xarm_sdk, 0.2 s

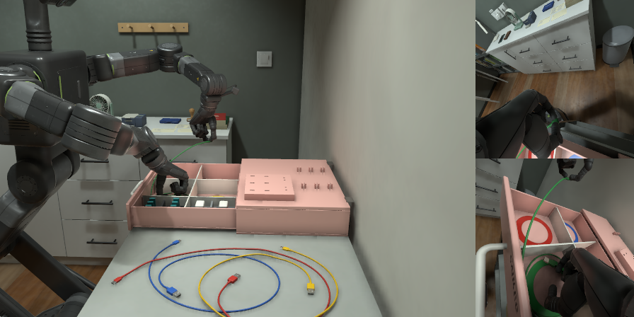R 371 -37 820, -3 -5 -100, 72 70 -5, 14, tips 17 27 106, 17 68 108, 6 43 72, -10 40 62, -21 39 57. L 457 225 926, 16 -19 -97, 64 -73 25, 1, tips 17 -34 106, 19 -55 109, 6 -45 63, -10 -43 56, -22 -41 51. Base. Camera 627 -1183 1324, -5 95 -31, 100 5 0
right.set_servo_cartesian([371.0, -37.2, 819.7, -177.0, 0.9, 134.2])
right.set_gripper_position(120)
right.move_thumb(17.2, 26.7, 106.2)
right.move_index(17.2, 67.6, 107.6)
right.move_middle(6.3, 43.0, 71.7)
right.move_ring(-10.0, 40.0, 62.1)
right.move_little(-21.5, 39.4, 56.9)
left.set_servo_cartesian([457.1, 225.0, 925.6, 165.5, 0.2, 41.1])
left.set_gripper_position(12)
left.move_thumb(17.3, -34.0, 106.4)
left.move_index(18.9, -55.4, 109.3)
left.move_middle(6.5, -45.3, 62.9)
left.move_ring(-9.9, -43.2, 55.9)
left.move_little(-21.8, -41.5, 51.3)
base.move(0.0, 0.0, 0.0)

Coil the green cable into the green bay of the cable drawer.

right.set_servo_cartesian([370.9, -37.0, 820.7, -177.0, 0.9, 134.2])
right.set_gripper_position(121)
right.move_thumb(17.2, 26.7, 106.1)
right.move_index(16.8, 67.7, 107.5)
right.move_middle(6.3, 43.8, 74.0)
right.move_ring(-9.9, 40.0, 63.3)
right.move_little(-20.9, 38.9, 59.3)
left.set_servo_cartesian([457.2, 225.3, 925.5, 165.5, 0.2, 41.1])
left.set_gripper_position(0)
left.move_thumb(18.4, -43.8, 100.9)
left.move_index(21.0, -43.6, 101.8)
left.move_middle(6.5, -44.5, 62.6)
left.move_ring(-10.0, -43.4, 55.7)
left.move_little(-21.1, -40.6, 51.9)
base.move(0.0, 0.1, 0.0)
